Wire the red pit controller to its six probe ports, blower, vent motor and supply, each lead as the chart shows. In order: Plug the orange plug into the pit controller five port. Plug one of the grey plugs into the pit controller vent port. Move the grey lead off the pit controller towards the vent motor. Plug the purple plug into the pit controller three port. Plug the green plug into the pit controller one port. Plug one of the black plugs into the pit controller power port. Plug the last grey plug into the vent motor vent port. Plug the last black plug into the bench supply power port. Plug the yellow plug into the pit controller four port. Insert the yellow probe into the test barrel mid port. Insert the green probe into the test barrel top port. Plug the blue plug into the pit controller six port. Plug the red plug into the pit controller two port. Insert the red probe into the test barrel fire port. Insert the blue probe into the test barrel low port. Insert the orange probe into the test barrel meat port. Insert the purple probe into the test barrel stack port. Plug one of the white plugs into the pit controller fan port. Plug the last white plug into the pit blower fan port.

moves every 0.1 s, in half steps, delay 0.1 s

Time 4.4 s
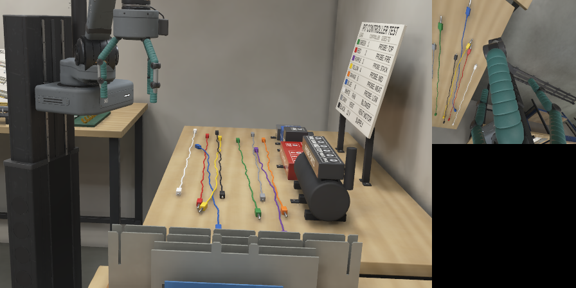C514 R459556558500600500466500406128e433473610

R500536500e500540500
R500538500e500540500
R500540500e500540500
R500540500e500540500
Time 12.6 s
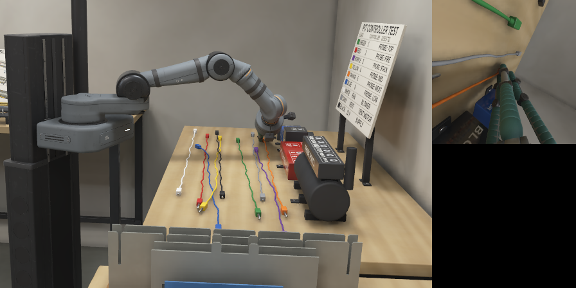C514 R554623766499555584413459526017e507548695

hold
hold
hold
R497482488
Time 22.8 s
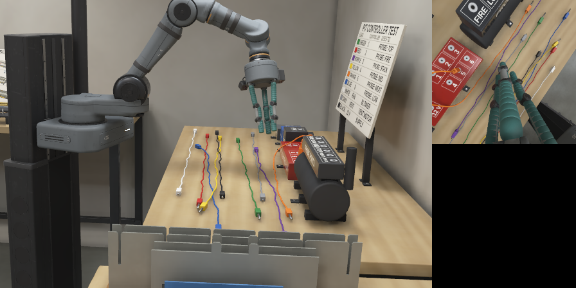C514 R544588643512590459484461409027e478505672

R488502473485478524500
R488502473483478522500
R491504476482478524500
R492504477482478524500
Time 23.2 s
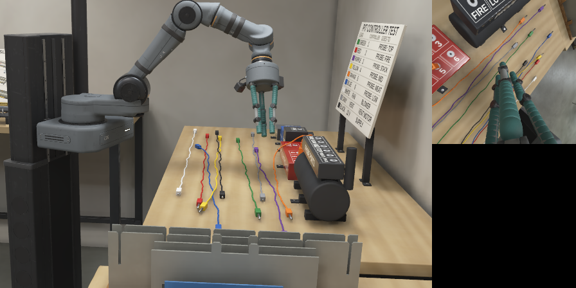C514 R542588637504586449508449414027e481508673

R492506474483478522500
R492506474485478524500
R492508474485478524500
R495510476483478522500
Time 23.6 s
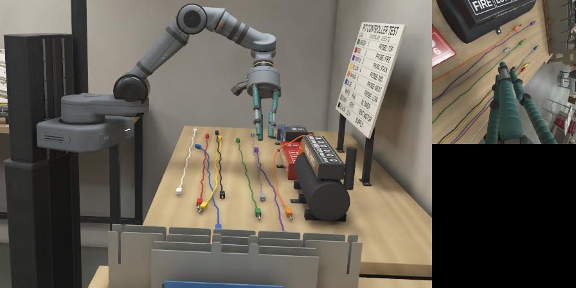C514 R540590631499579439532443425027e485511674

R495510476483476522500
R494510478485476524500
R495512476485478524500
R497514478483478522500
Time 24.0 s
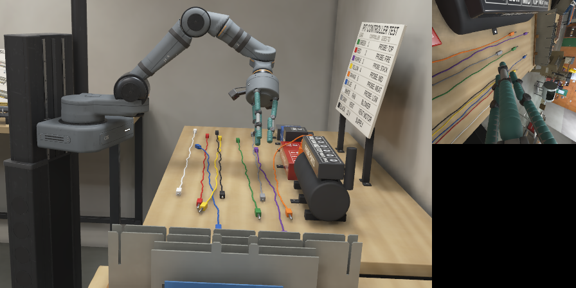C514 R539592626498571429555442440027e487513675

R498514479483478522500
R498516479483478522500
R498518479483478522500
R498522476485478524500
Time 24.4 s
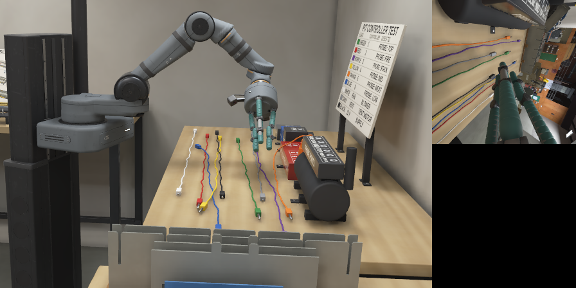C514 R539596621499560420574446459027e491516676

R498532473485478524500
R498544469486478519500
R501554468490486513500
R500558473495494506500
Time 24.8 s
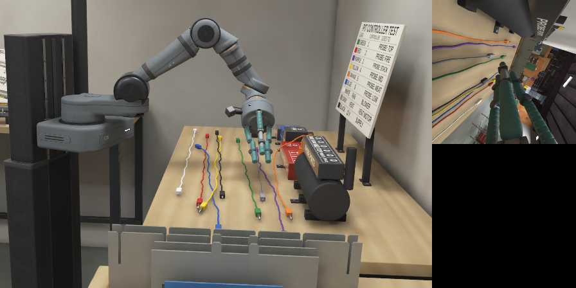C514 R538604615504551414587455477027e495521675

R500554480
R500542490
R501528496
R500516497
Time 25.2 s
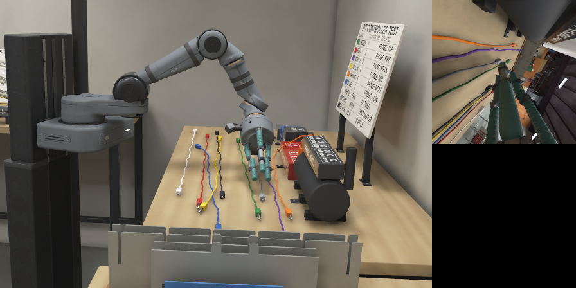C514 R538614611504550413588457479027e501529673

R500506500
hold
hold
R500500500
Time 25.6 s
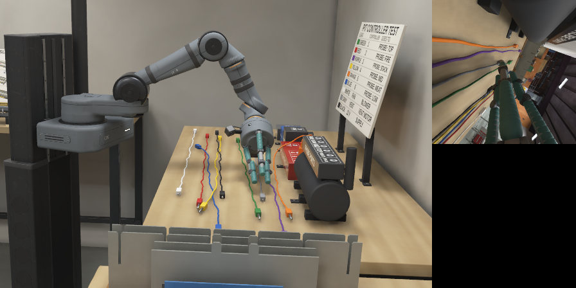C514 R538616611504550413588457479027e501530673

R500500497502500501504
R500500487
R498502476500500500500
R498506466
R499510462500502500500
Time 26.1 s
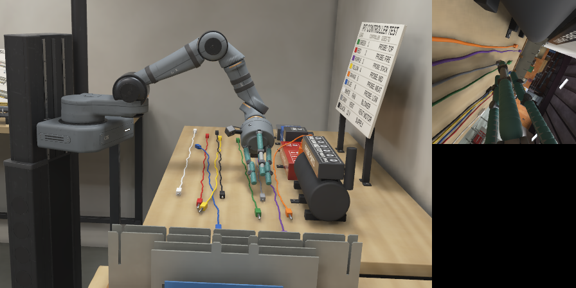C514 R538616608504550414588457479031e501530671

R499518464
R500524470500502500500
R500524483
R500518493
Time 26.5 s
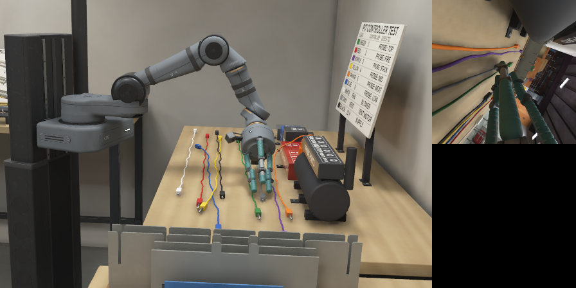C514 R538620600502550414588457478031e503533665

R500510500
R500508500
hold
hold
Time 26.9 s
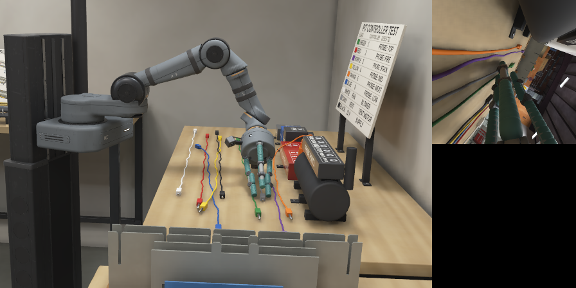C514 R538622600502550413588457477031e504535664

R506504499
R508502499
hold
R506506499
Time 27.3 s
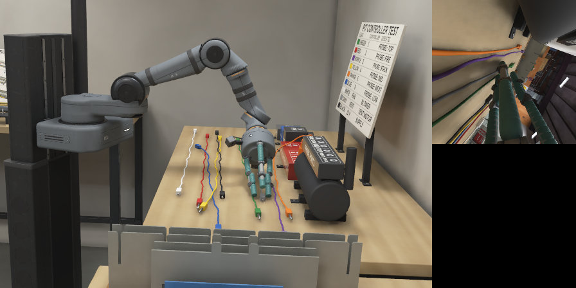C514 R538622600502550413588458477031e504535665

R504506501
R504506501501498498469
hold
hold
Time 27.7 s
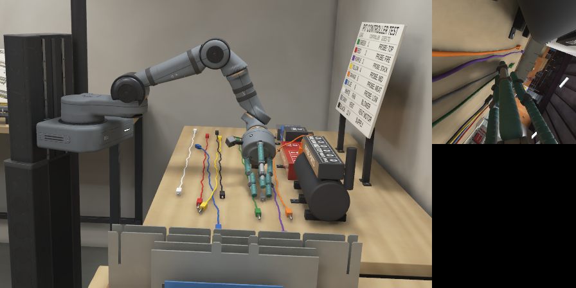C514 R538622600502550413588458478029e504536665

hold
hold
hold
hold
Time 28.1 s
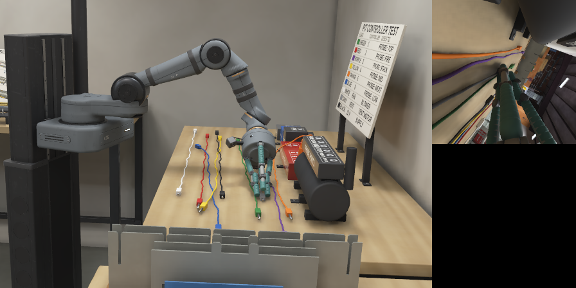C514 R538622600503550414588457478017e504536665

hold
hold
hold
hold
R503482510
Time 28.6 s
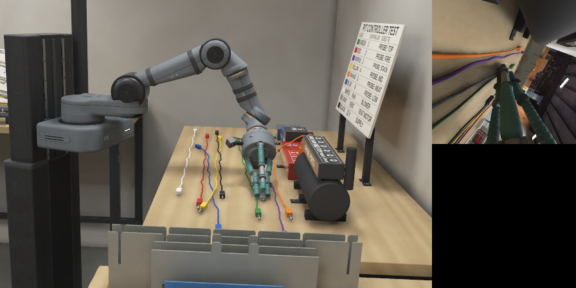C514 R539622600503550414588457478016e504536664

R503462522501502498500
R504448541506506495500
R508444553514510491500
R510446557521514488500
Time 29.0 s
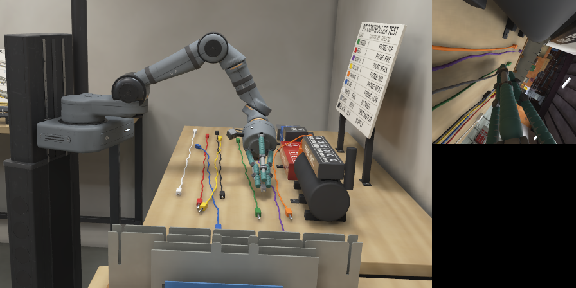C514 R539615605503552415586456475016e501530668

R510452557526518485500
R512460557528518483500
R511464556528518483500
R512466557526518482500
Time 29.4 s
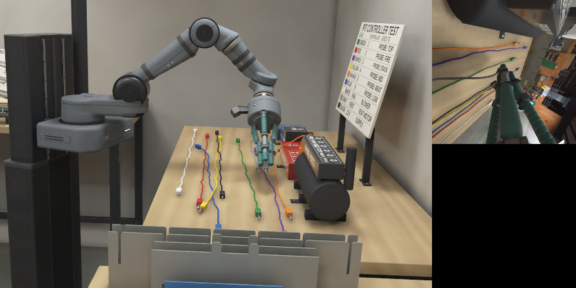C514 R542604618499567426577453457016e494520671

R514466558529518482500
R513468560529520482500
R514468561528520483500
R518468563528518483500
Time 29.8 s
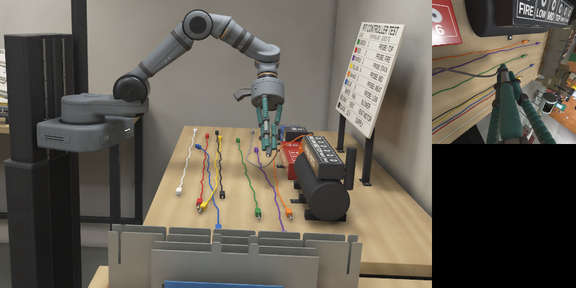C514 R544597631500582442563455437016e489514672

R518468563528518483500
R519470564527518480500
R519472564527518480500
R521472566529516482500
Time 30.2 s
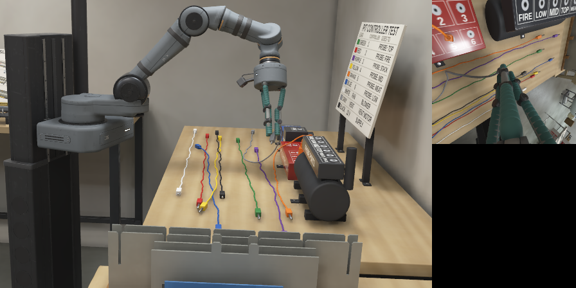C514 R548590645505592460548463420016e486512673

R524474565529516482500
R525478564528518483500
R526480565529518482500
R528482563527518480500
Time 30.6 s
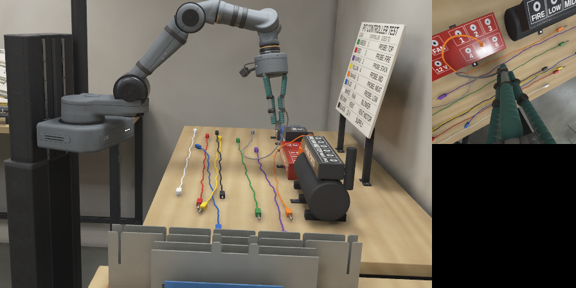C514 R553584660513597479532476408016e484510673

R529484562527518480500
R532488561527516480500
R534492558527516480500
R534496558529518482500
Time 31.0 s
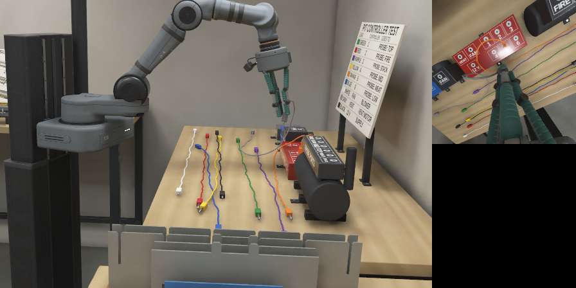C514 R559580674525597497516493402016e481508674

R537500558530518480500
R545508564528516479500
R553516570526516482500
R560532570518512486500
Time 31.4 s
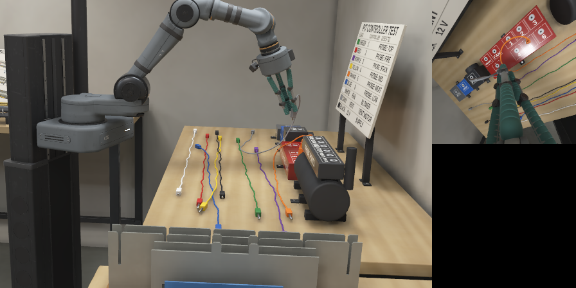C514 R567580688539591513503513401016e479507675

R564546568512506491500
R556554555
R542556537
R529550522500500497500
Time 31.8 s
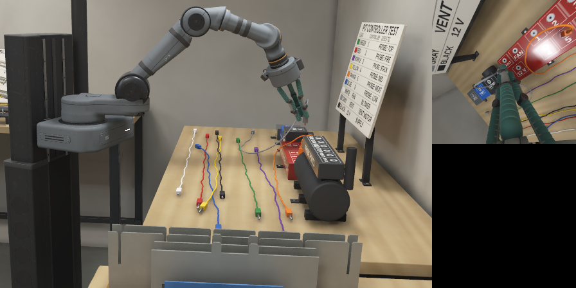C514 R580589703545587520498523403016e488514681

R519542512
R509532504
R504522501
hold
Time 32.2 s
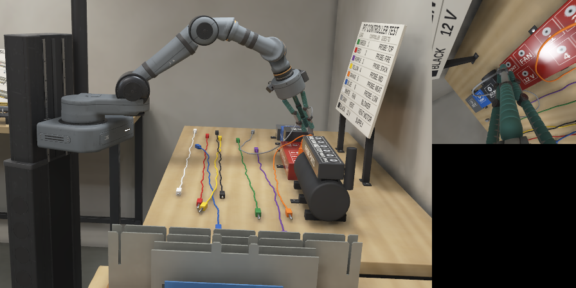C514 R584598706546587519498523403016e493519684

R500504500
R500500500
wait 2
R501502498
R502506497
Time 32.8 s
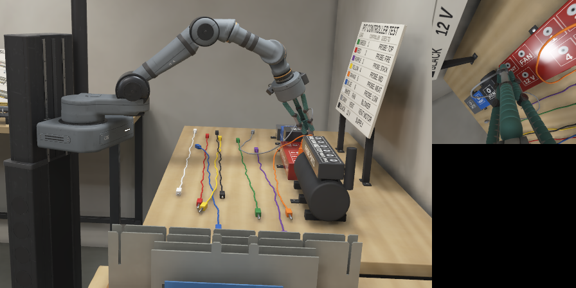C514 R584600706546587519498523403016e494520684

R502510497
R501512498
R499512502
R499510502
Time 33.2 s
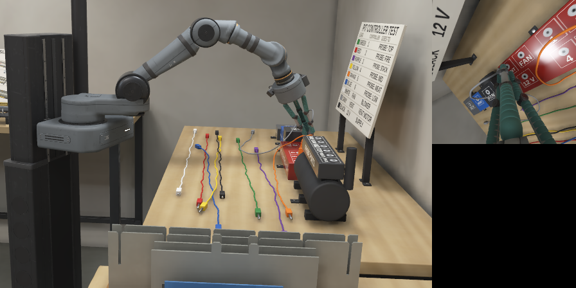C514 R585602706546587519498523403016e495521683

R500510500
R500512500
R500512500
R500510500
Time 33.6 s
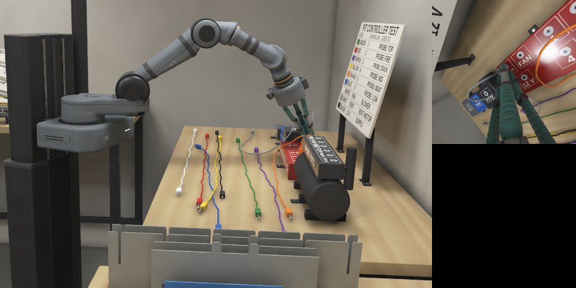C514 R585604706546587519498523403016e495521683

R498510499
R498512499
R500516500
R500518500
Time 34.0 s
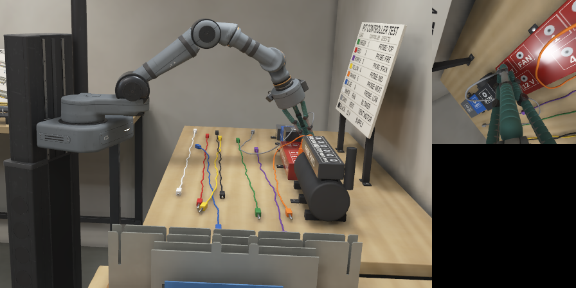C514 R585606706547586520499523403016e495522683

R498520499
R498524499
R498526499
R498526499
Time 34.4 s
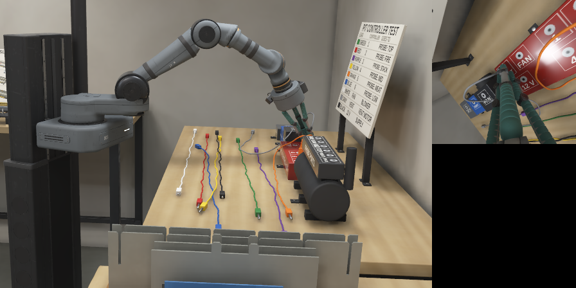C514 R585607706548586520499523403016e495522683

R498530499
R498534499
R498540499
R504506501500500500500
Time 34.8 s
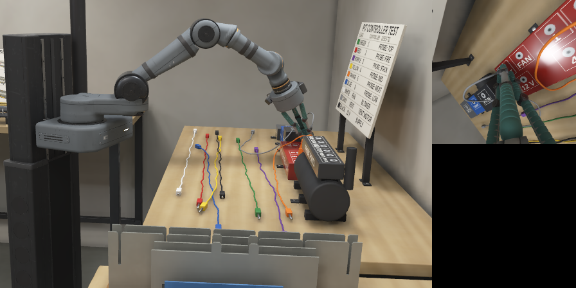C514 R585607706549585520499524403016e495522683

R503506500498500506500
R503506500498500506500
hold
R503506500
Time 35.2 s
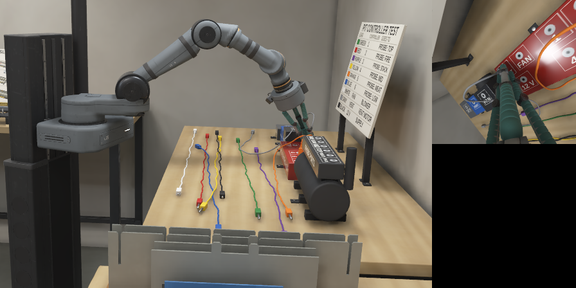C514 R585607706547586520499523403016e495522683

hold
R502502501500500500500
hold
hold
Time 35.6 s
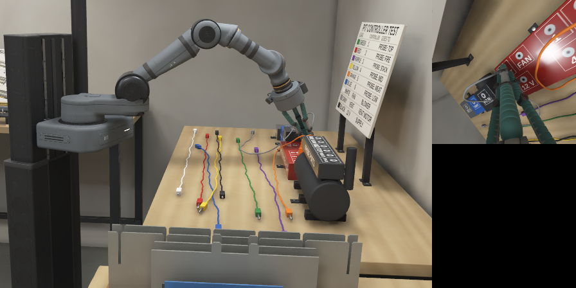C514 R585607706548586520499524403016e495522683

hold
hold
R500500500
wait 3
R500500500500500500511
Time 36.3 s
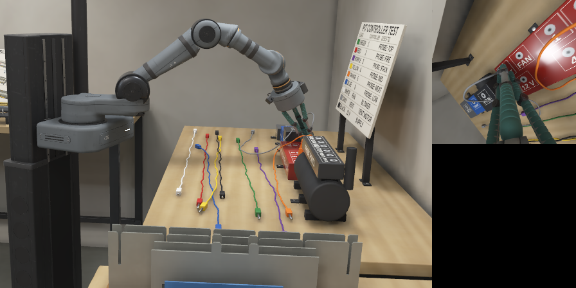C514 R585607706547586520499524403016e495522683

hold
hold
hold
R497498500
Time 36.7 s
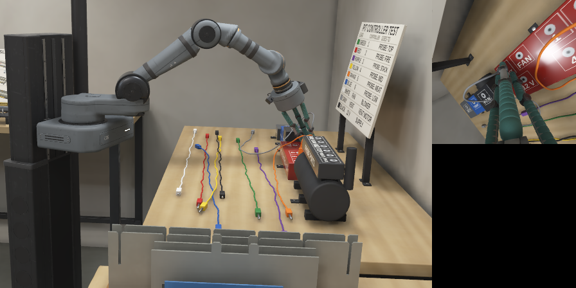C514 R585607706547586520499524403027e495522683

R485486496498500503500
R471474496499502504500
R451468498502508504500
R439472502505514506500
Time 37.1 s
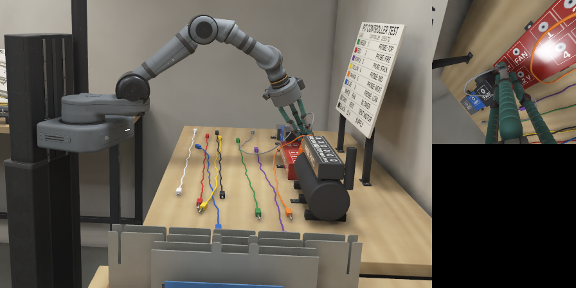C514 R580603705546587519497523403027e493518683

R438482506510520510500
R443494510512526511500
R443506512513530512500
R445514514512530514500
